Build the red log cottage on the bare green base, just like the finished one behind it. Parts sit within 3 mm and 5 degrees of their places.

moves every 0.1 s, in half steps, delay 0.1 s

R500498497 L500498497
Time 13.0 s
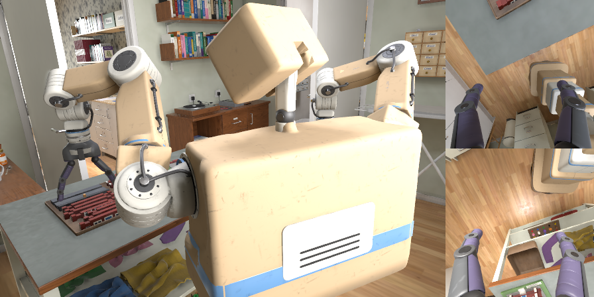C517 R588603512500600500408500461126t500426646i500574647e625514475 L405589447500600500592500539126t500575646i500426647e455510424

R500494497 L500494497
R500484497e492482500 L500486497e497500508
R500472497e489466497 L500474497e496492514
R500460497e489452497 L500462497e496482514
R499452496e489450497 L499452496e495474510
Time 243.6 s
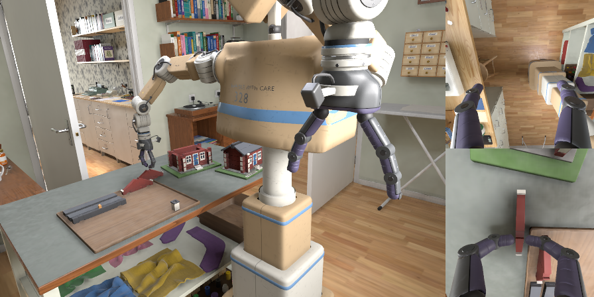C517 R406629596500600500570500429017t500483630i500516630e442516595 L544545353500600500428500570126t500575646i500426647e543472406

hold
hold
hold
R503500500
R502504499500498500500
R502510499
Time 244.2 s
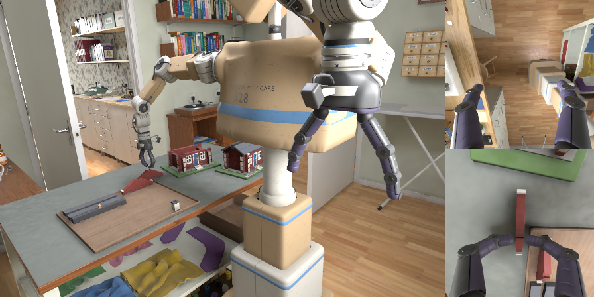C517 R405629596500600500570500429017t500483630i500516630e442516594 L544545353500600500428500570126t500575646i500426647e543472406

R502516499
R503514500
R503508500
R503502500
hold
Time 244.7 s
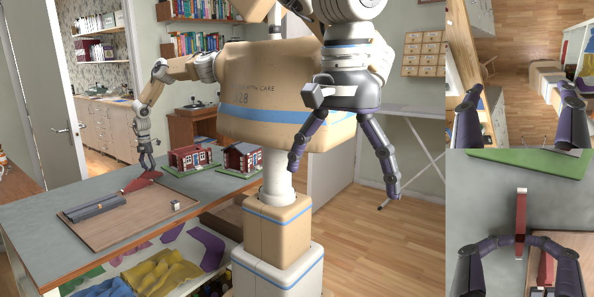C517 R405633596500600500571500430017t500483630i500516630e440518592 L543545353500600500428500570126t500575646i500426647e543472406

hold
Rt500505500i500495500
hold
Ri500495500
Rt500499500i500499499
Rt500502498i500494496
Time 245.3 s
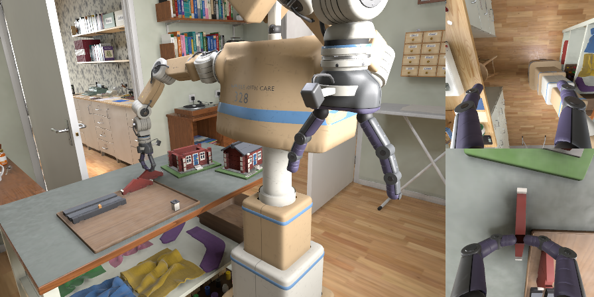C517 R405633596500600500571500430011t500487630i500514631e439518592 L544545353500600500428500570126t500575646i500426647e543472406

Rt500505496i500489493
Rt500508495i500487492
hold
Rt500509495i500486493
hold
hold
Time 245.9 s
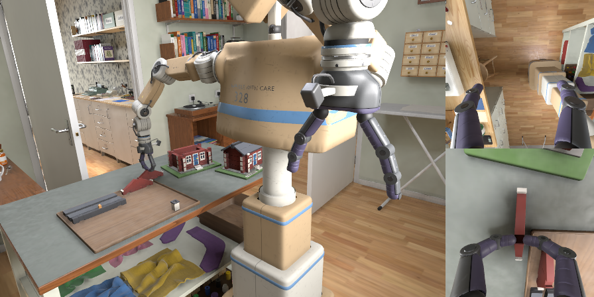C517 R405633596500600500571500430010t500486630i500513630e439518592 L543545353500600500428500570126t500575646i500426647e543472406

R503490500i500486492
R503480500500498500500
R509458505500490500500
R520438512500480500500
R531422524500466500500
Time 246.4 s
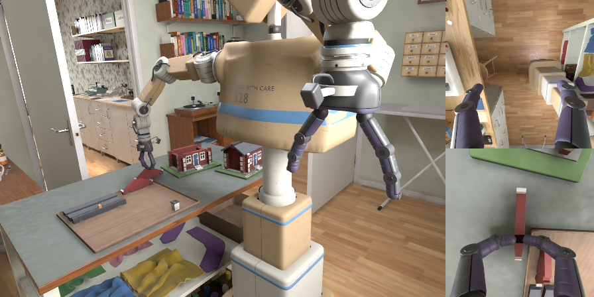C517 R406629596500600500573500432010t500486630i500513631e442516594 L543545353500600500428500570126t500575646i500426647e543472406

R539414530500454500500
R542410535500448500500
R545414535500446500500
R548426538499442498500
R549446540499438498500
